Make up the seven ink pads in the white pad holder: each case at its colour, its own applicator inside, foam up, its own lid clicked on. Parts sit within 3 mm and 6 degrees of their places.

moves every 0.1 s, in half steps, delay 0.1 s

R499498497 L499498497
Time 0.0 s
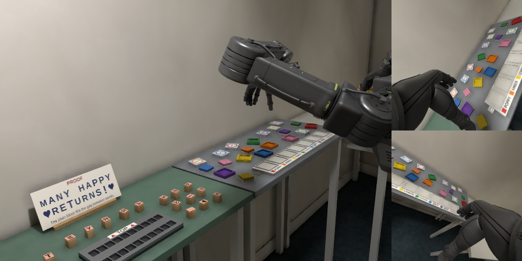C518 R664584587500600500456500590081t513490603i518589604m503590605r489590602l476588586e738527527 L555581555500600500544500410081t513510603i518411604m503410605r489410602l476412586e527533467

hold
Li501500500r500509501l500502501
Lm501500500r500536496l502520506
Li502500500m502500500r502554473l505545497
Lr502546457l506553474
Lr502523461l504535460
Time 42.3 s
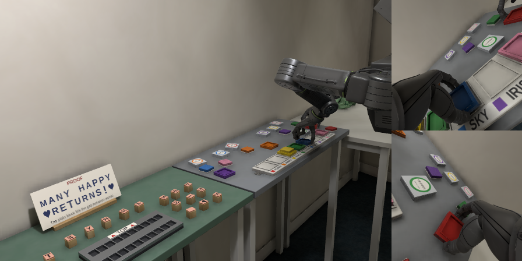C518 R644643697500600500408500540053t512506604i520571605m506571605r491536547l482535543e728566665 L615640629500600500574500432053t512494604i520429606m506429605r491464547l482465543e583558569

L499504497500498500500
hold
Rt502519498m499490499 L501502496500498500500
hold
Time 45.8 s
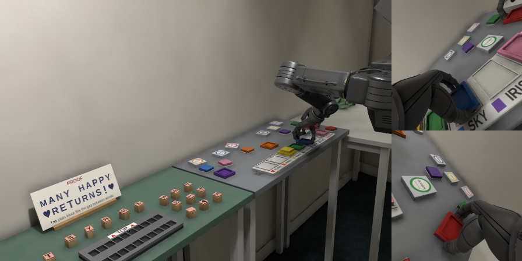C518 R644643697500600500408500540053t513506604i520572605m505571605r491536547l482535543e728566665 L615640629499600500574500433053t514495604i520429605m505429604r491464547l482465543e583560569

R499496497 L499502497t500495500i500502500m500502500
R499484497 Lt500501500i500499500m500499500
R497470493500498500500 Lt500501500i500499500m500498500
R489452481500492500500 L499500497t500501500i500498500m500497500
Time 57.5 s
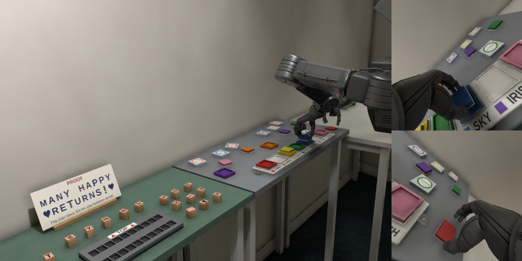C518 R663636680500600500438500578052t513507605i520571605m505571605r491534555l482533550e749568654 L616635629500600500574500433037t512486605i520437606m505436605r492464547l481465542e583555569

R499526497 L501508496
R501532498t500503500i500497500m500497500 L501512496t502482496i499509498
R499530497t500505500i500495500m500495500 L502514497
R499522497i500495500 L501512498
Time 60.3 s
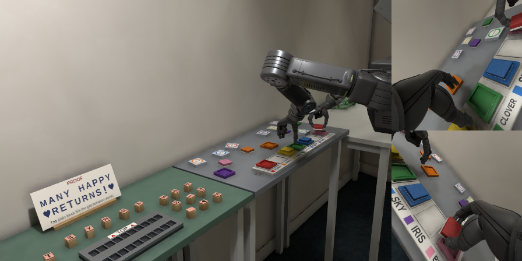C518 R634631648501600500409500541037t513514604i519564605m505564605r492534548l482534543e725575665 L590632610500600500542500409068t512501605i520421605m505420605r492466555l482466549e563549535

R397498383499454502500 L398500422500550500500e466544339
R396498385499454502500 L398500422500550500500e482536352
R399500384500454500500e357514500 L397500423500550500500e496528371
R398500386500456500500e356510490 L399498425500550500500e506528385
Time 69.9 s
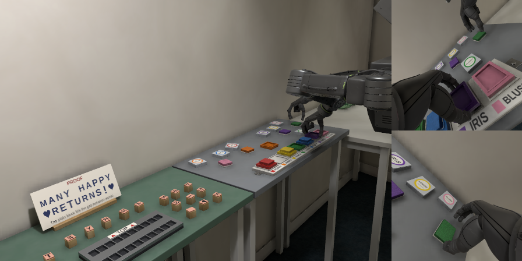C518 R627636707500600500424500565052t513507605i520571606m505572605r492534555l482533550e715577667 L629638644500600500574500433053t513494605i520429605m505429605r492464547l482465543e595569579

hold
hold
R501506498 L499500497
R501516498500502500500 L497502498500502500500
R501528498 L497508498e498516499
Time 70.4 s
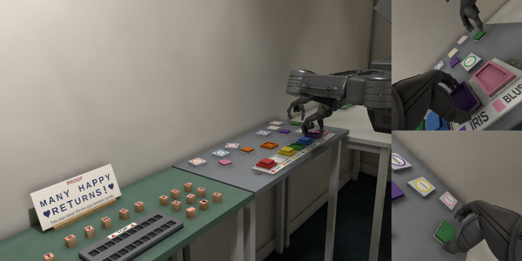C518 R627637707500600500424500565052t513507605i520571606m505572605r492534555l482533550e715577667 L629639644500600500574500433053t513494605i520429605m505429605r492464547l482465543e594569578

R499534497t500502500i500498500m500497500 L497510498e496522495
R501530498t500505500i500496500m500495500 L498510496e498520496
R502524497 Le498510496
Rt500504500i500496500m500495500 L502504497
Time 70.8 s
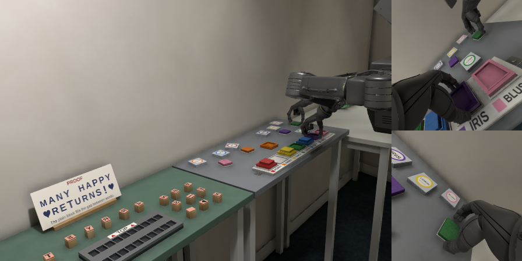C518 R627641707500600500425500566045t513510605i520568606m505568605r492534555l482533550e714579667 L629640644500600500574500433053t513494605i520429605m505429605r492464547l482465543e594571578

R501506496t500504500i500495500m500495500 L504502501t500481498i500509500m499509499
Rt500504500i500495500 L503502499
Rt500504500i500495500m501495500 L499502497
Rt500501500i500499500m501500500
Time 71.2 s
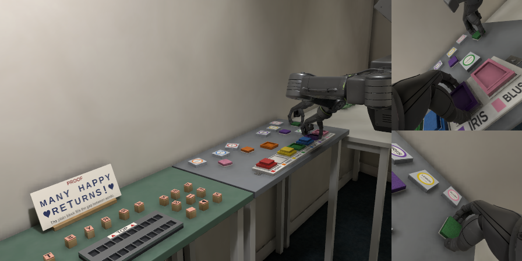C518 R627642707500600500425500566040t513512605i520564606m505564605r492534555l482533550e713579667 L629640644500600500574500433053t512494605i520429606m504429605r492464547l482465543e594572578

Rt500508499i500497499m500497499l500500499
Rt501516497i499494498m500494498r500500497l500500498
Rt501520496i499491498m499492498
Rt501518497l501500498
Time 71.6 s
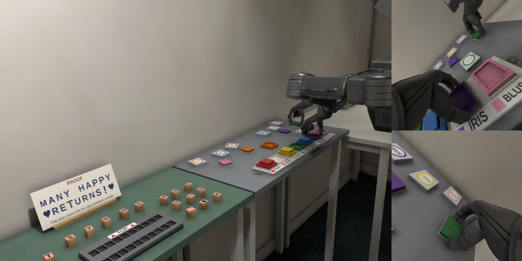C518 R627642707500600500425500566037t513514604i520564605m505564605r492534553l482533549e713579667 L629640644500600500574500432053t512494605i520429606m505429605r492464547l482465543e594572578

Rt501518497i499490499m500490498r500500498l501500498
Rr500500498 Lt500486499i500506499m500507499
Rt502518496r500500498l500500498 L499500497t500495500i500502500m500502500
Lt500501500i500499500m500499500
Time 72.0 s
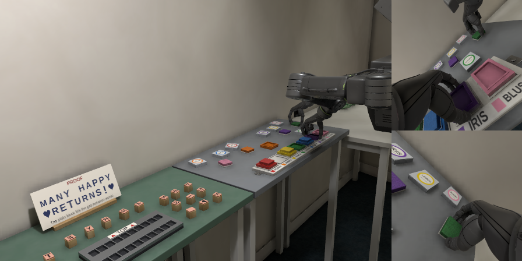C518 R627642707500600500425500566037t513513605i519563605m506563605r492534551l483533547e713579667 L629640644500600500574500432054t512495605i521429605m505429605r492464547l482465543e594572578

Rt502519496r499500498l500500498 L499498497t500501500i500498500m500498500
Lt500501500i500498500m500498500
L499496497t500502500i500497500m500497500
Rt501519496m499491497r500501498l500501498 L501492496t500504500i500496500m500495500r500501501l500500501
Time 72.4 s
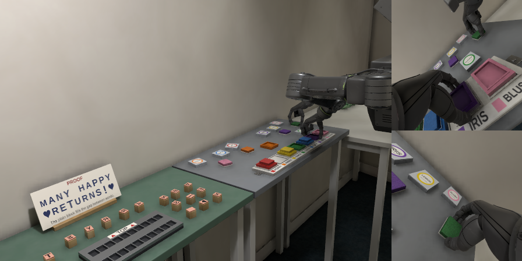C518 R627642707500600500425500566037t513514605i519563605m506563605r491534549l482533545e713579667 L629640644500600500574500433058t512497605i521426606m505427605r492464547l482465543e594572578

L501478496i500496500m500495500r500500503l501502502e501480503
L493466496t500502500r500501503l500501504e494468498
L468456494500496500500i499498500r500501506l500501503e479460489
R499496497 L437454490500492500500i499499500r500502506l500501506e462460478
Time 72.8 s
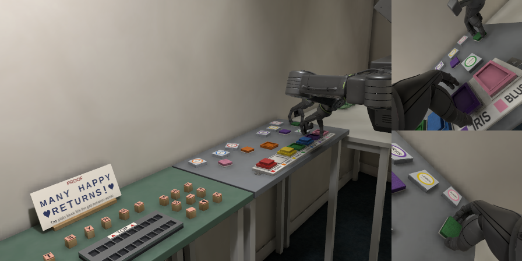C518 R627642707500600500425500566037t513514605i519563605m505563605r492535547l482534543e713579667 L628636644500600500574500433066t512501605i520422606m505422605r492465551l482467546e593568578

R501486496 L407466485500488500500t500499500r500501502l500500502e446478462
R498470492 L383480481500484500500r500500502e437482454
R495452478e503490502 L370490480500482500500r500500501l500500501e444464454
R488440459e509480501 L364496478500482500500e453452455
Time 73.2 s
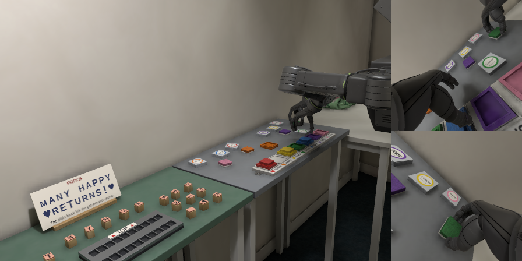C518 R627639706500600500425500566037t513514605i519563605m505563605r492535547l482534543e714578667 L612632642500600500579500438065t512500605i520422606m505422605r492466554l482467548e584563571

R482442429 L361498479502482501500e454460453
R476450401 L361496479502482501500e453480451
R470466378 L359496478500482500500e455490449
R465480367 L359498478500482500500
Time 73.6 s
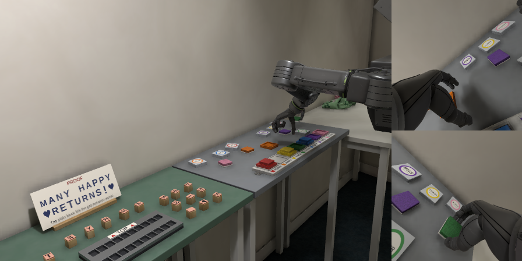C518 R623631691500600500425500566037t513514605i519563605m505563605r492535547l482534543e716576667 L588632638501600500585500447065t512500605i520422606m505422605r492466555l482467550e577558563

R464492362 L359498478500482500500
R462498361 L361500479499482502500
R464498362 L361498479501482503500
R464498362e440514501 L361498479502482501500
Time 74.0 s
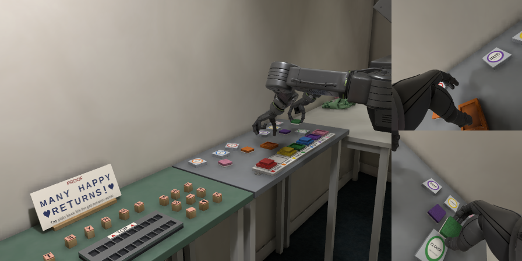C518 R618631673500600501425500566037t513514605i519563605m505563605r492535547l482534543e711578667 L569632636501600500589499454065t512500605i520422606m505422605r492466555l482467550e571559556

R464498362e429514499 L362498477502482501500
R463498359500502500500e416498500 L364500478500482500500
R463498359e401482498 L374504480500482500500
R464498362e389462495 L389508483501482503500
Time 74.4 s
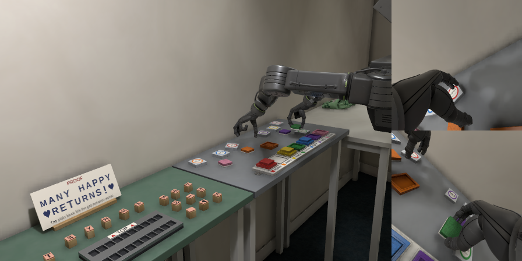C518 R612631651500600501425499566037t513514605i519563605m505563605r492535547l482534543e699578667 L547632633501600500593499463065t512500605i520422606m505422605r492466555l482467550e568561552

R465498363e377448487 L419516485501484503500
R465498363e369442477 L447522489501486503500
R467498367e362432463 L473520494502490501500
R469500375e364424452 L489512495e503514509
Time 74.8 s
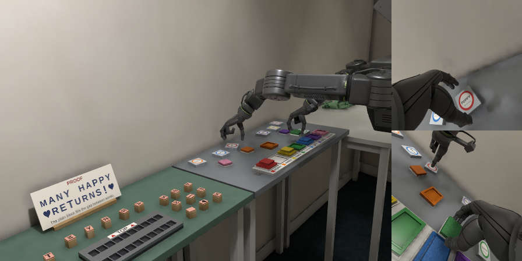C518 R606631630500600501425499567037t513514605i519563605m505563605r492535547l482534543e679570664 L537635631500600500596500471065t512500605i520422606m505422605r492466555l482467550e569565553

R474508393t500519496i500491498r500501499l500501500e382436447 Le502512504
R479516415e406458451
R488522445e437474464
R494524470e460488474
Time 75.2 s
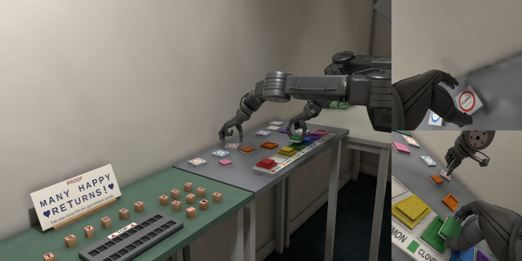C518 R602633615500600501425499567037t512514604i520563605m505563605r492536547l482535543e663562656 L536636631500600500596500472065t512500605i520422606m505422605r492466555l482467550e569566553

R499518487e482494488
Re493500496
hold
hold
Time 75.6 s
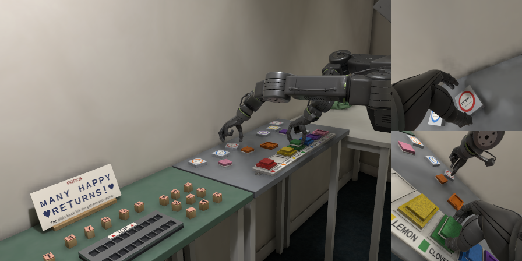C518 R602635614500600501425500567037t512514604i520563605m505563605r492536547l482535543e661561655 L536636631500600500596500472065t512500605i520422606m505422605r492466555l482467550e569566553

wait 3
R503500499 L503498499
hold
hold
R502502501e498494499 L502508501
R501504503e497486498 L503518502
R501508503e495484497 L503530502
R501510503e491486492 L503538502t500498500i500502500m500503501
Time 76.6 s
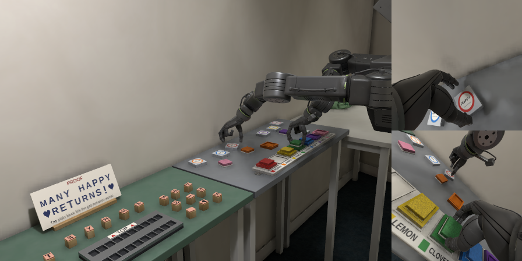C518 R602636614500600500425500567037t512514604i520563605m505563605r492536547l482535543e660560654 L536638632500600500596500472065t512500605i520422606m505422605r492466555l482467550e569567554

R502512501e489488491 L503534499t500496500i500504500m500506501
R501512498e488488490 L501526498t500496500
Rt502519496e493490496 Lt500496500i500504500m500505500
L501508498t500496500i500504500m500505500
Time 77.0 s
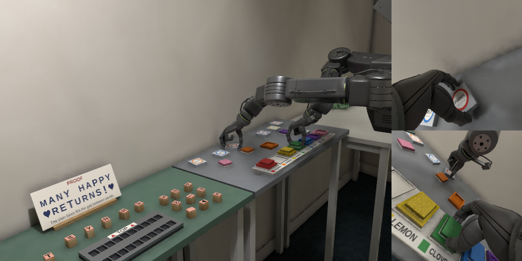C518 R602638615500600501425499567037t512514604i520563605m505563605r492536547l482535543e659558653 L536643632500600500596500472057t512496605i520426606m505427606r492466555l482467550e570570555

Lt500496500i500504500m500505500
L503500499t500499500i500504500m500502500
Lt500501500i500504500m500500499
Lt500499500i500499500m500501499
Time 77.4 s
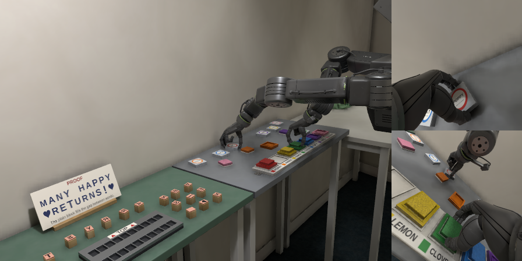C518 R602638615500600501425499567037t513514604i520563605m505563605r492536547l482535543e658558653 L536644632500600500596500472053t512496604i520430606m505430605r492466555l482467550e570571555

Rt502514498i499493499m500493499 L501496498t501489500i500503500m500505499
Rt500505500i500498500m500498500e498494499 L502484497t502473497i499510499m500512498r500500498l501499498
R503500499t500499500i500501500m500501500 L502470494500502500500t503460490i499519497m500519495
Ri500501500m500502500e496488495 L509454479500506500500t503456486i498523496m500523493r500500497
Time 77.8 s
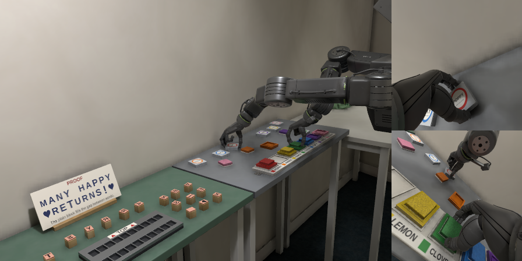C518 R602638615500600501425499567039t513512605i520564605m505563605r492536547l482535543e658557653 L536642632500600500596500472049t513492605i520430605m505430605r492466554l482467548e570570554

Rt500499500i500502500m500502500 L517444459500510500500t503456485i498524495m500524493l500500498
R501498498t500498500i500503500m500503500e494484494 L531446430500514500500r500500498
R501492498t500495500i500506500m500506500r500499501l500499501e496482495 L543456401500518500500t504457485m499525492r500500498l500500498
R503480499t500495500i500506500r500498503l500500502e503474499 L553472379498520499500i499524495r500500498l500499498
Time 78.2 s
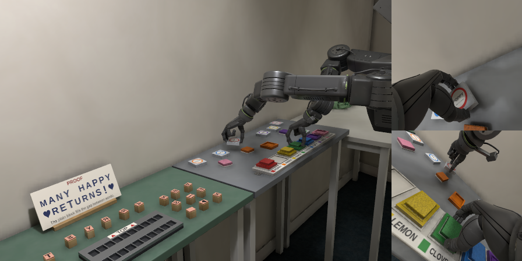C518 R602638615500600500425500566045t513510605i520567605m505567605r492536547l482535543e658555652 L540634623499600501594501465048t512491605i519430605m506430605r492466552l482467546e564562544

R503468507r500499505l500499503e511470502 L558486366498522499500
R505466537t500499500m500502501r500499504l501498503e532470516 L562494361498522499500r500500498l500499498e469474368
R505472570500502500500l501498504e552474529 L563498360498522499500e476482368
R507484603r500501503e573492545 L563500360499522497500e489488364
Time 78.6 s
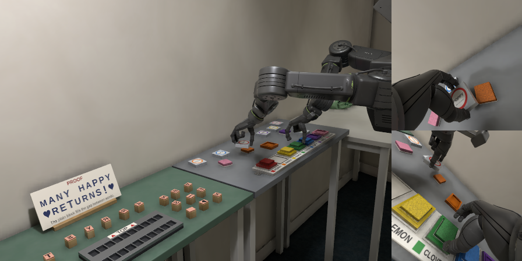C518 R602633619500600500425500567052t513507605i520571605m505571605r492534551l482533547e661550654 L548633603499600501589501455048t513492605i520431605m505431605r492466549l482465544e559557523

R509490623500504500500r500501503l500500503 L562500361499522497500r500499498l500499499e497498362
R509496632500506500500 L561500366499522497500e505510360
R510498635500506500500e580506538 L559500373498522499500e512524360
R510498635500506500500r500499501e578514534 L550500390498522499500e519528372
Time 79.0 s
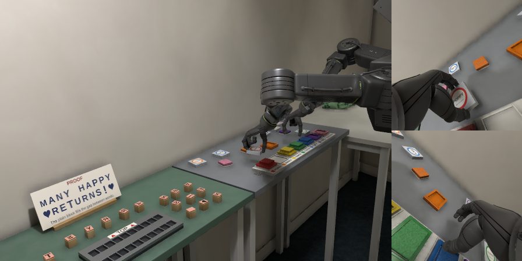C518 R603632638500600500427500568052t513507605i520571605m505571606r492535554l482533550e674550661 L557632582500600501583501445048t513492605i520431605m505431605r492465548l482465543e559558501

R511500636e577528531 L540502409498522499500r500499499e523530388
R510498638502506501500e572532528 L529506438498522499500e524526420
R511500636 L517510463498518499500e516522446
R511504626502506501500 L509510482498512499500
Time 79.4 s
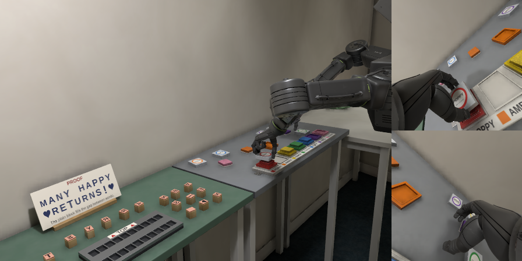C518 R604632659500600500429500570052t513507605i520571605m505571606r492534555l482533550e685554665 L562633571500600501576500435048t513492605i520431605m505431605r492465547l482464543e562562486

R508510613502506501500
R506518583
R506522554502504501500
R505518529
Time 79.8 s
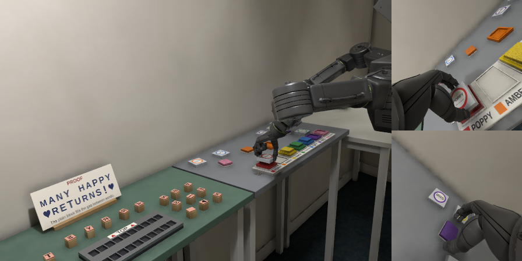C518 R605635674500600500431500572052t513507605i520571605m505571606r492534555l482533550e689556666 L563634570500600500575500433048t513492605i520431605m505431605r492465547l482464543e563563485

hold
hold
hold
hold
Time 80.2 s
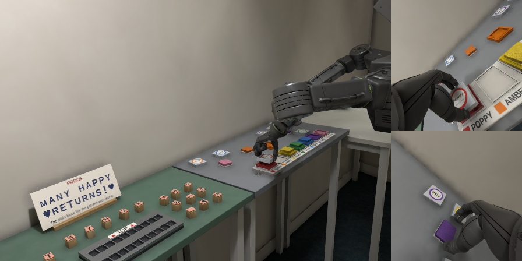C518 R605636676500600501431500572052t513507605i520571605m505571606r492534555l482533550e689557667 L563634570500600500575500433048t513492605i520431605m505431605r492465547l482464543e563563485

R501508498500502500500 L500502500500502500500
R499516497 L500506500500504500500
R499526497 L500512500
R499530497t500502500i500497500m500497500 L500520500
R502530497t500504500i500495500m500495500 L503524499
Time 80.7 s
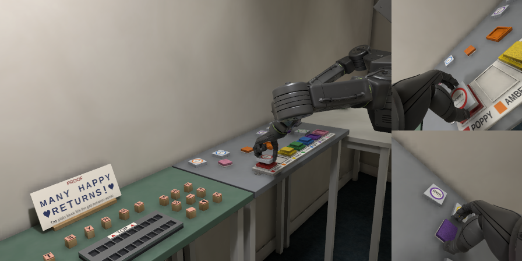C518 R605639676500600500432500573052t513507605i520571605m505571606r492534555l482533550e688559666 L562635570500600500573500432048t513492605i520431605m505431605r492465547l482464543e563564485

R503522499t500504500m500495500 L503528499502498501500
R503514499t500504500i500495500m500495500 L503526499
Rt500504500i500495500m500495500 L504528498500496500500
Rt500504500i500495500m500495500 L502528497t506456484m499523493r499499500
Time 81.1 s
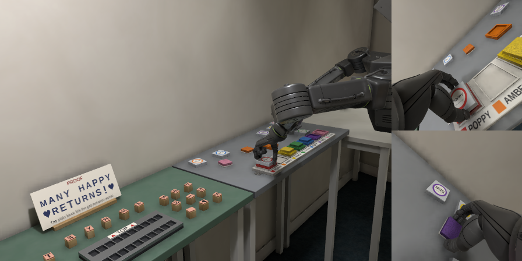C518 R605642676500600500432500573041t513511605i520565605m505565606r492534555l482533550e687561666 L562638570499600501574501433048t512492604i520431605m505431605r492465547l482464543e562565486

Rt499500500i500495500m500494500 Lt505455485i498522496
Rt500508499m500496499 L502524497498500499500
Rt502526494i499489498m500489496r500500498l500500498
Rt504542485i498483495m500483493l501500498
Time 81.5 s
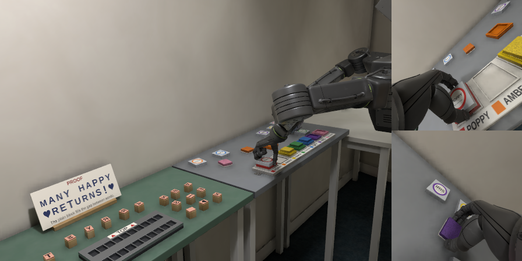C518 R605642676500600500432500573038t513512605i520562606m505562605r492534555l482533550e687561666 L562639570499600501574501433048t511493604i520432605m504432604r491464547l482464543e562566486

Rt505544482i498480493m499481491r500500497
Rt505544481i498477493m499478491l501501498
Rr500500498
R497500498i497477493r500500498l500500498
R496500499r500500498l500500498
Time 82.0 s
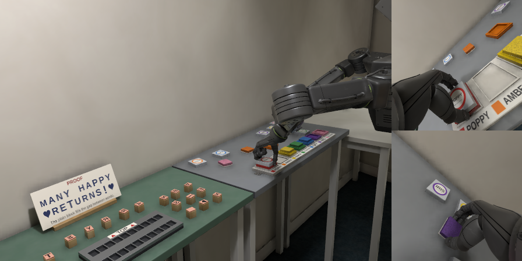C518 R605642676500600500432500573035t513514604i521562605m505562605r492534551l483534546e687561666 L562639570499600501574501433048t511493604i520432605m504432604r491464547l482464543e562566486

hold
Rm499477491r500500498l500500498
hold
hold
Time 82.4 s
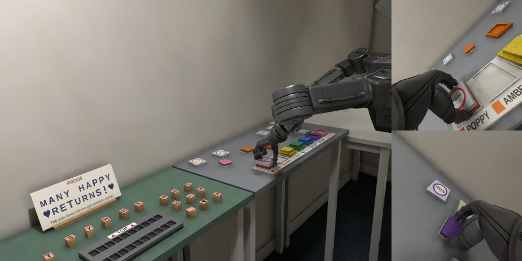C518 R605642676500600500432500573035t513514604i519562605m504562605r492534549l482534545e686562666 L562639570499600501574501433048t511493604i520432605m504432604r491464547l482464543e562566486

R499486497t504537486i499480494m500481493r500501499l500501499 L502508497t502475496i499511499m500512498
R501472496t503533489i499482495m501483494 L502498497t500501500i500501500m500501500
R511452483500498500500t502529491i499484496m501485495 L502496497i500499500m500499500
R525440466t501527493i499486497m501486496r499501499l500501499 Lt500501500i500498500m500499500
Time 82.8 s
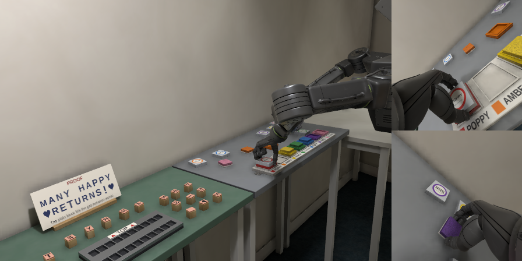C518 R605640676500600501432500573036t514514605i520562605m505562605r492534548l482534543e688560667 L562639570500600500574501433051t511495604i520431605m504431604r491464547l482464543e562566486

R545440441500496500500t501525494i499487497m500487496 Lt500501500i500498500m500498500
R561450421500496500500t501524494m499488496 Lt500501500i500497500m500498500
R571468405500494500500t501523495i499488498r500501499e552484505 Lt501507499i500492500m500491500r500501503l500502502
R577484397498494499500t501522495i499489498m499489497e547492504 L501494498t501505500i500492500m501489501l500501503
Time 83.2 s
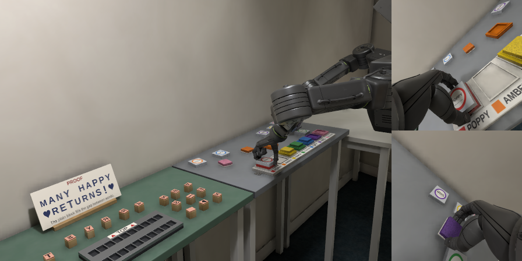C518 R612631665500600501430499571036t513513604i520562605m505562605r491535547l482535543e696556668 L563638570500600500574500433058t511497604i520426605m504427604r491464547l482465543e563565486

R579494397498494499500e541498503 L498480499t501503500i500495500m501492501r500502506l501502504
R578500398498494499500e532504502 L493466503t501499500i501500500m501499500r500500503l500501502
R569508409498494499500t501521496e521508501 L468460513500506500500t501498500i500502500m500504500r500500503l500500501
R555516426498494499500 L440462523500512500500t501496500i500504500m500503500r500501504l500501503
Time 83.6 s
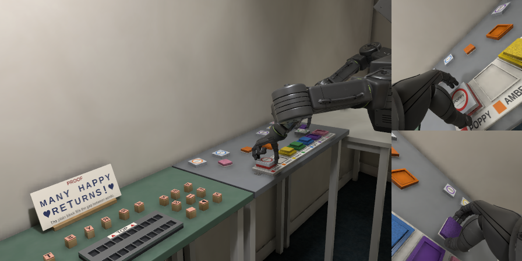C518 R624631650500600501428499569037t513513604i520562606m505562606r492536547l482535543e702556668 L561635570500600500574500433065t512499604i520422605m505421605r491465552l481467547e563564485

R537524450498494499500 L406474534500518500500t500494500i500506500m500505500
R520528473 L383484543500522500500m500505500l501501503e490476530
R510522488500496500500 L370494549500526500500m500505500e486478543
L367496550502526501500t500496500i500502500m500501500e483478558
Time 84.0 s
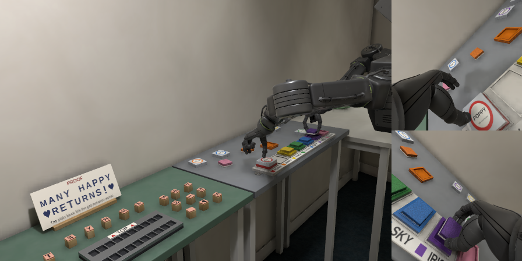C518 R628634644500600500426500567037t513512605i520562605m505562606r492536547l482535543e702558668 L548632575501600499568499426055t512494604i520428605m505425605r491467556l482468550e562560488

L377504546502526501500t500499500i500501500m500502500
L393510540503526502500
L423518531502524504500e488518547
L449524519502522504500
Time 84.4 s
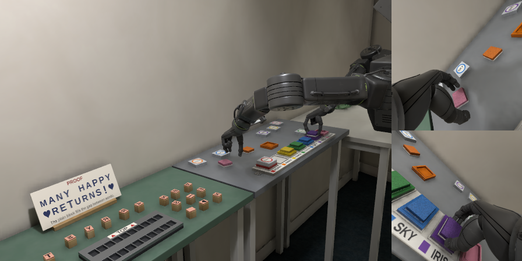C518 R629635644500600501425500567037t513512605i520562605m505562606r492536547l482535543e702559668 L529633582501600499556499417052t512493604i520429605m505428605r491467556l482468550e559559497

L475522510
L489514502
hold
hold
